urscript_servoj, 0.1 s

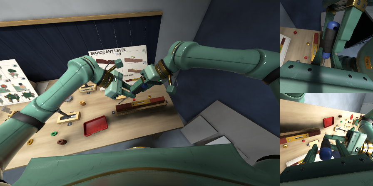R joints 85 43 -85 124 110 -61 70, 361 -15 306, -1 67 -74, -40 68 61, 60. L joints 46 33 -47 123 104 -91 7, 363 14 275, 0 -71 -70, -100 0 0, 26. Torso joints 441. Base. Head -4 54. Camera 108 -4 628, 58 -4 -81, -6 -100 0
servoj([1.4820, 0.7499, -1.4803, 2.1630, 1.9131, -1.0587, 1.2303]) # right
rq_move(116) # right
servoj([0.8045, 0.5689, -0.8194, 2.1501, 1.8189, -1.5929, 0.1281]) # left
rq_move(194) # left
set_torso([0.441])
set_base([0.000, 0.000, 0.0000])
set_head([-0.0631, 0.9497])

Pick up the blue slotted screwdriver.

servoj([1.4679, 0.7290, -1.4898, 2.1563, 1.8750, -1.0456, 1.2445]) # right
rq_move(255) # left
set_base([0.000, 0.000, 0.0001])
set_head([-0.0644, 0.9492])
